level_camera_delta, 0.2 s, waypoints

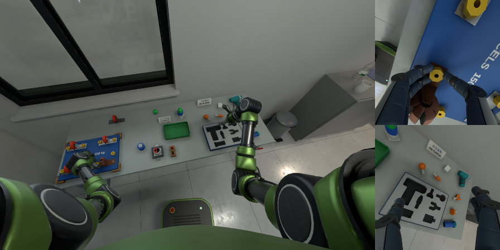R 258 718 534, 3 78 63, 66 -48 57, 126, tips 0 -75 146, 12 74 147, -12 74 147. L -620 946 296, 0 100 0, -56 0 83, 16, tips 0 17 144, 12 -15 146, -12 -16 147. Base. Camera 988, 0 84 54, 100 0 0

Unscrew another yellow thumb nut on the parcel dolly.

R500500500 L500499500500500500494t500501500i500501500m500501500 B500500500
